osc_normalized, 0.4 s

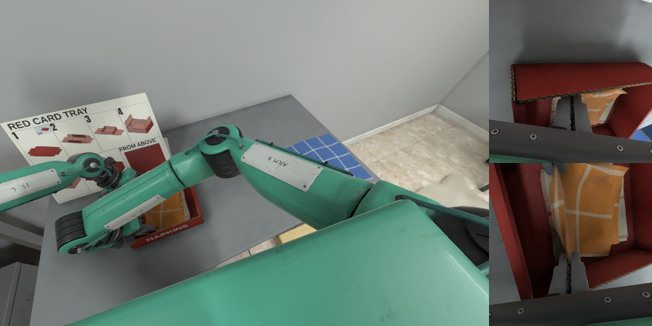R 417 199 900, 20 -40 -90, 6 -91 42, 4. L 538 203 900, -16 -43 -89, 5 -90 43, 3. Base. Head -19 53. Camera 126 -21 1519, 57 -20 -80, -32 -95 0

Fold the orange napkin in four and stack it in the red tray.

[0.001, 0.006, 0.021, 0.000, 0.000, 0.000, 0.71, -0.001, 0.007, 0.016, 0.008, -0.007, 0.009, 0.71, 0.000, 0.000, 0.000, 0.000, 0.000]
